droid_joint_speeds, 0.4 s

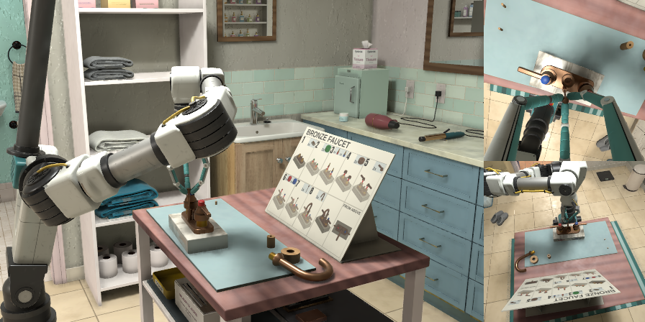R joints 133 38 -94 108 -62 98 -5, 424 -76 148, 0 -1 -100, -23 -97 1, 8, tips 0 -8 198, 11 6 199, -8 6 199. Torso joints 190. Base. Camera -34 -1403 581, 41 88 -25, 91 -42 -1

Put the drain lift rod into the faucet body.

[-0.03, 0.00, -0.01, 0.03, -0.04, -0.03, 0.01, 1.00, 0.000, 0.000, 0.000, 0.000, 0.000, 0.000, -0.001, -0.002, 0.000, 0.000, 0.000, 0.000, 0.000]
